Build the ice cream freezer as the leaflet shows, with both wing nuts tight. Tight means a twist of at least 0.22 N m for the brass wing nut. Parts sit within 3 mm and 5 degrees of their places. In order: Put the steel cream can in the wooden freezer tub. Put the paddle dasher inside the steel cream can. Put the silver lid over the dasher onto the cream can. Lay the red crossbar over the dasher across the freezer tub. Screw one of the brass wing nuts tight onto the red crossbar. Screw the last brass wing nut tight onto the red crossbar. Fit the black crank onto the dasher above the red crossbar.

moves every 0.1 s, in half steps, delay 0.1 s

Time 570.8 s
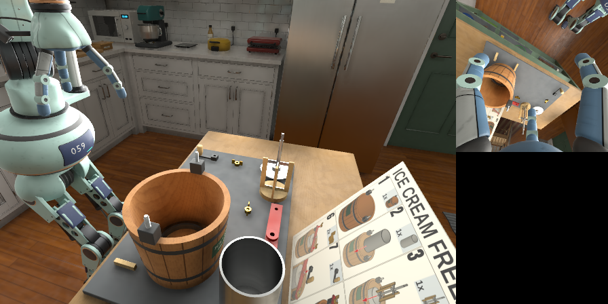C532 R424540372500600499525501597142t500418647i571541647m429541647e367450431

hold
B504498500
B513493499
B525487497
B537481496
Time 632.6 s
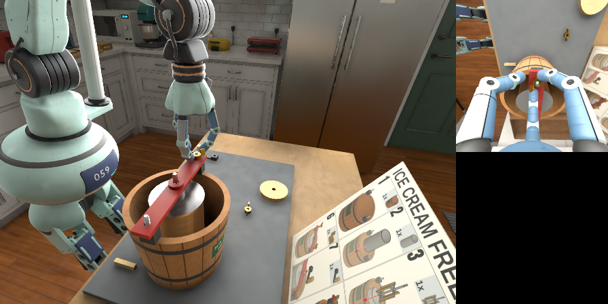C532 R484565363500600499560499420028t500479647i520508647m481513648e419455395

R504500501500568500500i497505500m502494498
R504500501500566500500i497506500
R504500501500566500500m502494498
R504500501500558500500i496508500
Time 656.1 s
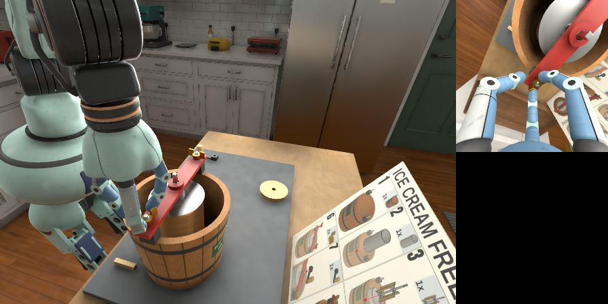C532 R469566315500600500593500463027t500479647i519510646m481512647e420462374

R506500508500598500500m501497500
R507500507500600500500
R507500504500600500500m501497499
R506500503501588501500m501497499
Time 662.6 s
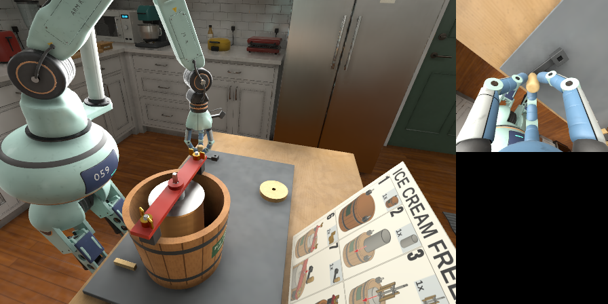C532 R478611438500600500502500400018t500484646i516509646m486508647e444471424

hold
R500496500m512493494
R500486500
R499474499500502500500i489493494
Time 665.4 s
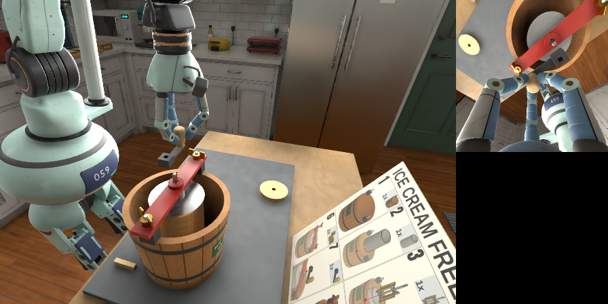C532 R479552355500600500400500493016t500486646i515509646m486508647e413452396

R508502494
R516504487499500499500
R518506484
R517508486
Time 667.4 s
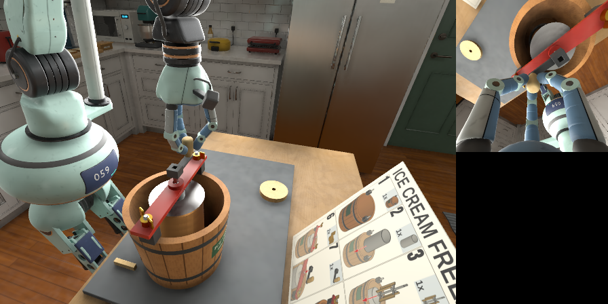C532 R483557352500600499400500493016t500486646i515509646m486508647e417454393

R500512497
R500512497
R501512499
R501510499
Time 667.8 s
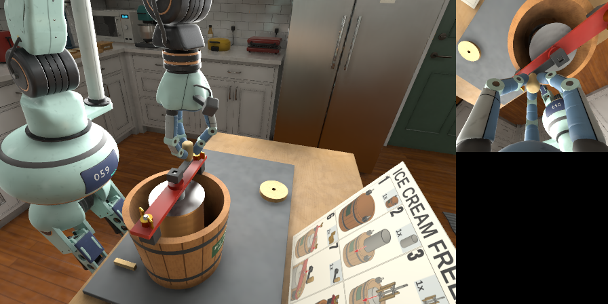C532 R483559351500600500400500493016t500486646i515509646m486508647e418455392

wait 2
R500500500
hold
Rt500510495i488493493m512493493
Rt500503498i496497498m504497498
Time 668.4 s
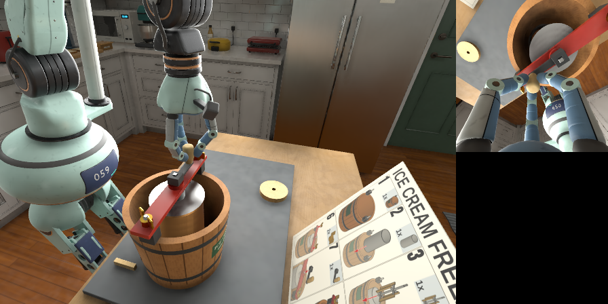C532 R483560351500600500400500493016t500486646i515509646m486508647e419455392

R500498500t500499500i501500500m499500500
Rt500497500i503501500m497501500
Rt500495500i504502500m496503500
Rt500482500i515509500m485509500
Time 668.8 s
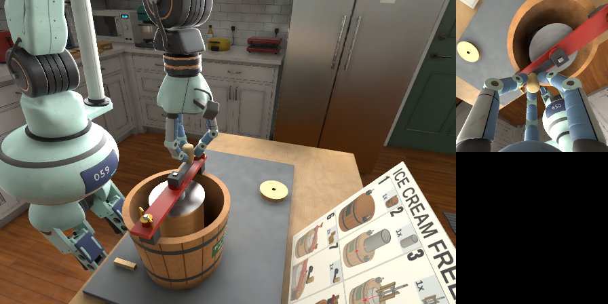C532 R483560351500600500400500493021t500483647i518510646m484509647e419455392

Rt500474500i521513500m477514499
Ri516510500m482511499
Rt500489499
Rt500497500m497502500
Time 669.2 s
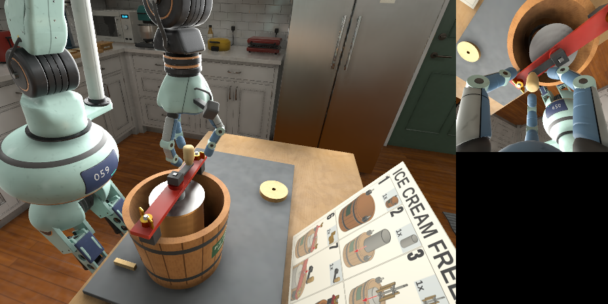C532 R483560351500600500400500493063t500460647i534520647m466520647e419455392

R500496500
R500484500
R500468500
R496444504
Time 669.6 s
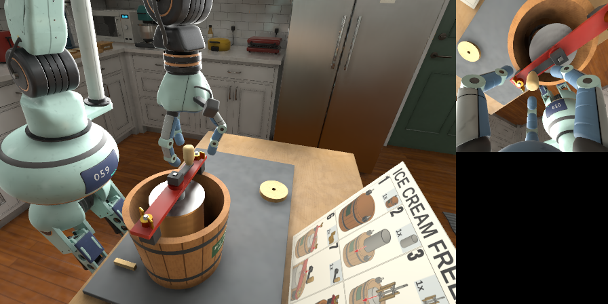C532 R483557351500600499400500493070t500457647i537522646m463522646e417455393

R489422508
R472420517
R458432525
R460452523
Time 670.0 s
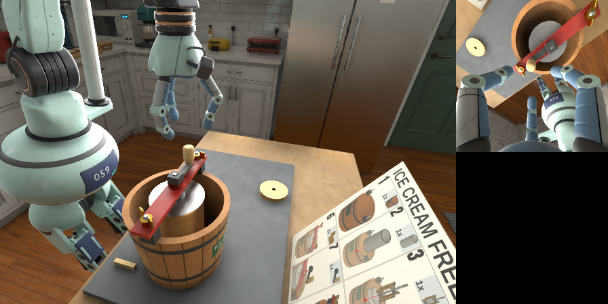C532 R479542354501600499400501493070t500457647i537522646m463522647e407450399

R472470517
R486488508
hold
R500500500
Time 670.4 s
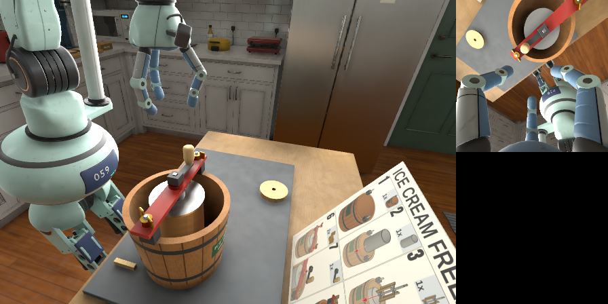C532 R473536357500600499400500493070t500457647i537522646m463522647e403448401

hold
hold
hold
hold
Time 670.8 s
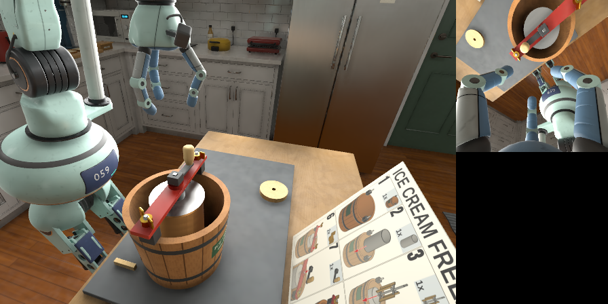C532 R473536357500600499400500493070t500457647i537522646m463522647e403448401

hold
hold
hold
hold
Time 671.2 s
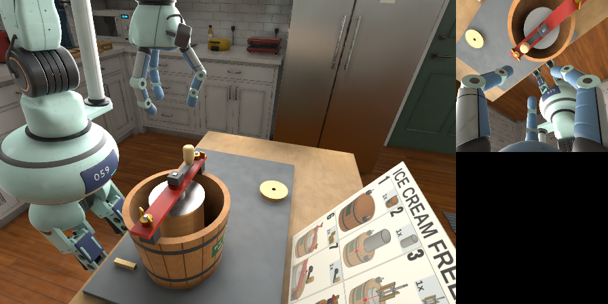C532 R473536357500600499400500493070t500457647i537522646m463522647e403448401

done
